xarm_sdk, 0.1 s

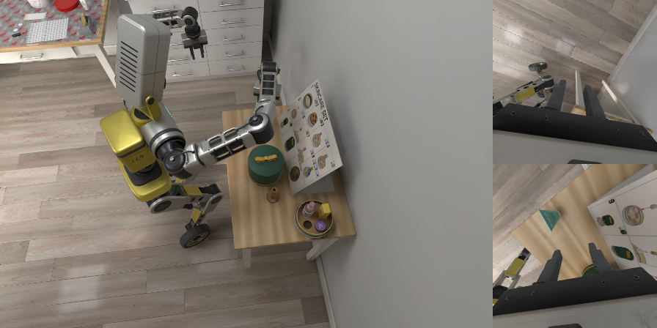R 518 -81 168, -1 -1 -100, 68 -73 0, 51. L 400 336 191, 0 0 -100, 96 -30 0, 34. Base. Camera 1 -734 1200, 24 39 -89, 84 -54 -1
right.set_servo_cartesian([518.0, -80.8, 167.6, -179.9, 0.5, 43.1])
right.set_gripper_position(395)
left.set_servo_cartesian([400.4, 336.2, 190.7, 180.0, 0.1, 72.8])
left.set_gripper_position(263)
base.move(0.0, 0.0, 0.0)

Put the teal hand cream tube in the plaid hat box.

right.set_servo_cartesian([524.7, -27.3, 161.4, -180.2, 0.0, 50.4])
left.set_servo_cartesian([400.4, 336.3, 190.7, 180.0, 0.2, 72.8])
base.move(-0.2, 0.0, 0.0)
